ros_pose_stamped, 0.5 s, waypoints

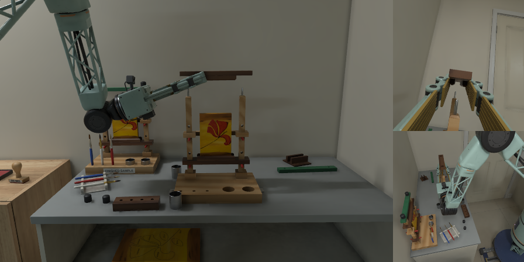R 806 161 357, 62 -71 33, -76 -65 1, 39. Base. Camera 133 -440 402, 72 65 -23, 67 -74 -2
pose: {position: {x: 0.8060, y: 0.1614, z: 0.3573}, orientation: {x: 0.527, y: -0.237, z: 0.740, w: 0.344}}
gripper: {position: 0.0393}
base: {forward: 0.0000, left: 0.0000, turn_left: 0.000}

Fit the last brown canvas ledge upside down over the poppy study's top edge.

pose: {position: {x: 0.8051, y: 0.1630, z: 0.2929}, orientation: {x: 0.524, y: -0.238, z: 0.744, w: 0.341}}
gripper: {position: 0.0284}
base: {forward: -0.0001, left: 0.0000, turn_left: 0.000}
